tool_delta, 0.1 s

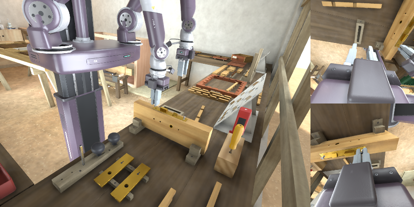R 24 324 654, 0 100 0, -82 0 57, 8. L 156 226 817, 0 100 -1, -57 0 -82, 34. Base. Camera 504, 3 45 89, 100 -7 0

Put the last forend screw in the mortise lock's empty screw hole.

R499500501501501500492 L500500500
